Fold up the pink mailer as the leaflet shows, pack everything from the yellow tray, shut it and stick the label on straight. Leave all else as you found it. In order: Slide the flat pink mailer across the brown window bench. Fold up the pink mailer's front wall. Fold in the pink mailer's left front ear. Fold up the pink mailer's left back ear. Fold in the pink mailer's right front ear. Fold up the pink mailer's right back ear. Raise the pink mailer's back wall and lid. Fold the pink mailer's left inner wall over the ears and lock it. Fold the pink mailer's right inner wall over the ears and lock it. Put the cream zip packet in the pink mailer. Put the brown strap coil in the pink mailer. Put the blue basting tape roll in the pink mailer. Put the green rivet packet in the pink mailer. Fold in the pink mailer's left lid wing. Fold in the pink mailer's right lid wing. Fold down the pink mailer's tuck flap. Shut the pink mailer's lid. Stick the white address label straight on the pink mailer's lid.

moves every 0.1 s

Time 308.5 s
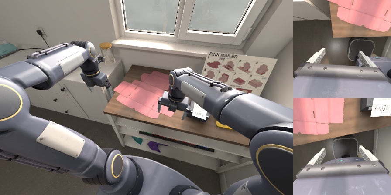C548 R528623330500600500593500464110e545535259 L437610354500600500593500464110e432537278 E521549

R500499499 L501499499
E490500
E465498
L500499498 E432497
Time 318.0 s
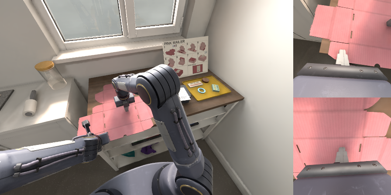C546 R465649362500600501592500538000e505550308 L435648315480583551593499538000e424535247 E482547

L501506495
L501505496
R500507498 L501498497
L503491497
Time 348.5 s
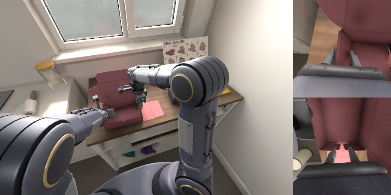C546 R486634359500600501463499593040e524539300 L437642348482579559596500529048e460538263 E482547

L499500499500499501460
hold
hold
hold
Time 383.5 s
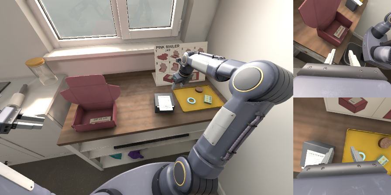C546 R550624391494597522593498537055e565544304 L381612316570567524552475418042e404547265 E482547

R551504519502515502500
R550509519502510502500
R549514519501506501500
R550516519501504500500
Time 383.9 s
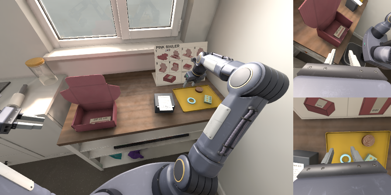C546 R571629400494597524597500524055e568549310 L381612316570567524552475418042e404547265 E482547

R549517519501503500500
R549517518501503500500e518524521
R548516518501503500500
R546515517500503500500
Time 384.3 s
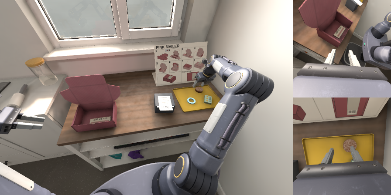C546 R592637408495597525598500519055e575559319 L381612316570567524552475418042e404547265 E482547

R528509510
hold
R500498499
hold
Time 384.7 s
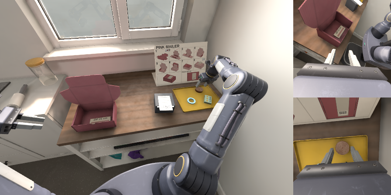C546 R597639410495597525598500519055e578564322 L381612316570567524552475418042e404547265 E482547

R500499499501500500500
hold
R500501500500500500515
R499506501
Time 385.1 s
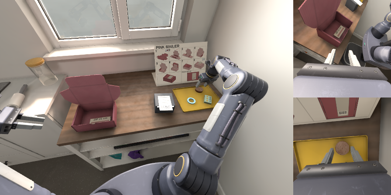C546 R597639410495597525598500519055e578564322 L381612316570567524552475418042e404547265 E482547

R499509501
R500510501
R500510500
R500511500
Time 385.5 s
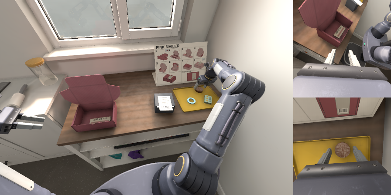C546 R597644411495597525598500519070e578566324 L381613316570567523552475418042e404547264 E482547

R500510499
R500511499
R500508499
R500504499
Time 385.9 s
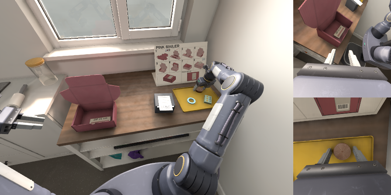C546 R597648411495597525598500519070e579567325 L381612316570567523552475418042e404547264 E482547

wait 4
R499498499
hold
R499499499
hold
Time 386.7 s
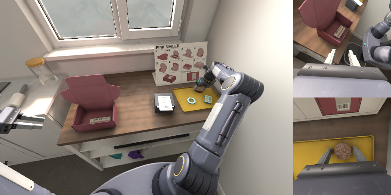C546 R597648411495597525598500519070e579567325 L381612316570567523552475418042e404547264 E482547

hold
R500499499500500500496
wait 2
R500499499500500500496
hold
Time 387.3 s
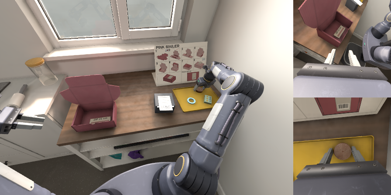C546 R597648411495597525598500519062e579567325 L381612316570567523552475418042e404547264 E482547

R500499499501500500496
hold
R500499499500500500496
hold
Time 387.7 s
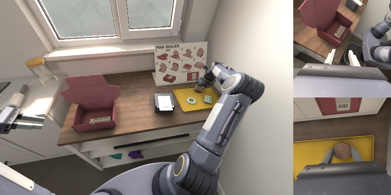C546 R597648411495597525598500519055e579567324 L381612316570567523552475418042e404547265 E482547

R499499499500500500496
hold
hold
hold
hold
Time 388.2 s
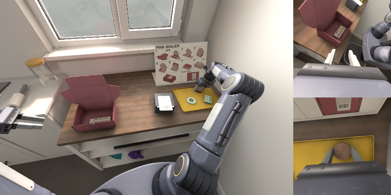C546 R597648411495597525598500519054e579567324 L381612316570567523552475418042e404547264 E482547

R500492499
R499483499
R494469497
R486459494
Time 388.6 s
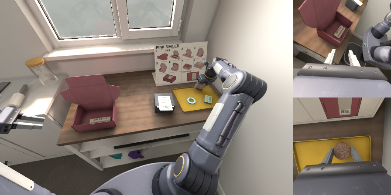C546 R595639410495597525598500519054e577564323 L381612316570567523552475418042e404547264 E482547

R470465488
R457480484
R450486482
R449487481500501500500
